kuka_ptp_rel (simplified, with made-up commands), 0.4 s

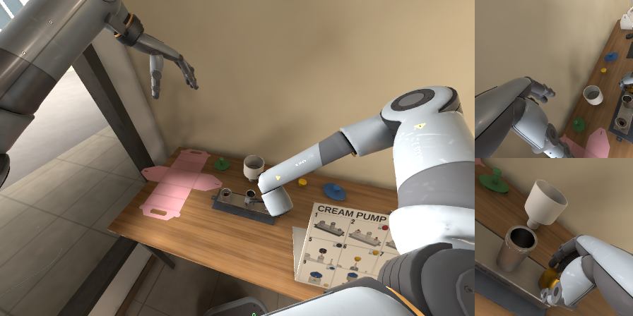R joints 92 64 -122 121 -142 64 -50, 450 -232 896, 2 0 -100, 86 -51 1, 38, tips 17 19 123, 26 74 124, 6 74 124, -13 40 67. L joints 87 46 -41 81 95 -86 -6, 633 47 1334, 0 -1 -100, -48 88 0, 96, tips 17 13 122, 29 -106 123, 6 -107 125, -18 -107 121. Torso joints 746. Base. Camera 131 -19 1505, 71 -17 -69, -23 -97 0

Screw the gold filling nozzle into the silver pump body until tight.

R: PTP_REL {A1 -0.01, A2 -0.05, A3 0.01, A4 -0.08, A5 0.05, A6 -0.03, A7 -0.04}
R: GRIP(17.8)
R: SET_thumb({thumb_x 1.5, thumb_y 17.3, thumb_z -5.8})
R: SET_index({index_x -0.5, index_y -4.1, index_z -1.9})
R: SET_middle({middle_x 0.0, middle_y -3.8, middle_z -4.0})
R: SET_ring({ring_x 0.1, ring_y 0.0, ring_z -3.1})
L: PTP_REL {A1 0.01, A2 -0.04, A3 -0.02, A4 -0.11, A5 0.00, A6 0.00, A7 -0.07}
